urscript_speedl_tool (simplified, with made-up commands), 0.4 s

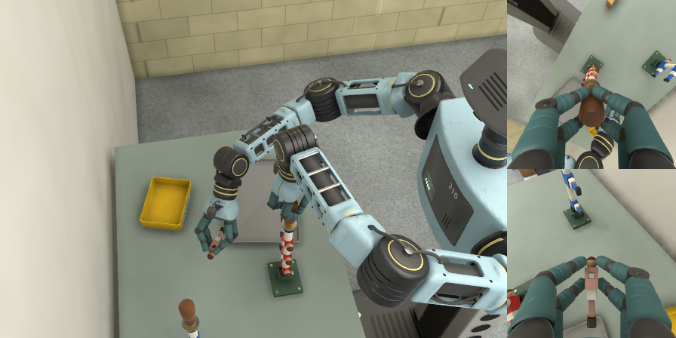R -111 1245 701, -22 77 -60, -94 0 34, 11, tips 18 -14 130, 19 14 131, -19 14 131, -19 -14 131. L 73 1054 688, 0 100 0, -72 0 -70, 2, tips 21 8 129, 19 -10 130, -19 -6 129, -19 7 128. Base. Camera 1403, -1 80 60, 100 1 0

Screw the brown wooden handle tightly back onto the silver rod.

right: speedl(in_tool([0.000, 0.000, 0.000, 0.00, 0.00, 0.00]), a=5)
right: rq_move(229)
right: set_thumb([0.000, 0.000, 0.000])
right: set_index([0.000, 0.000, 0.000])
right: set_middle([0.000, 0.000, 0.000])
right: set_ring([0.000, 0.000, 0.000])
left: speedl(in_tool([0.000, -0.001, -0.002, 0.01, 0.01, 2.05]), a=5)
left: rq_move(255)
left: set_thumb([0.001, 0.004, 0.002])
left: set_index([0.000, -0.004, 0.005])
left: set_middle([0.000, -0.005, 0.004])
left: set_ring([0.000, 0.003, 0.005])
set_base([0.000, 0.000, 0.000])
